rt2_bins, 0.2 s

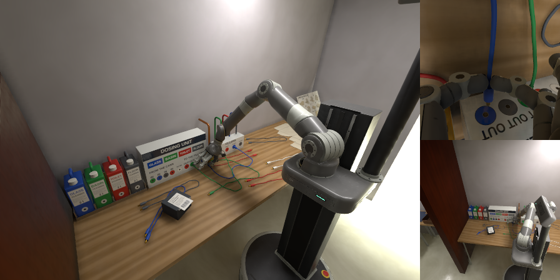R 198 -622 42, 42 -8 -90, 91 4 42, 2, tips 0 -15 158, 30 93 177, 0 10 160, -30 93 177. Base. Camera 800 276 841, -50 -72 -48, -82 58 -1

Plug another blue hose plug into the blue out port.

0 126 121 131 127 128 122 255 128 128 128 128 128 127 128 128 128 128 128 128 128 128 128
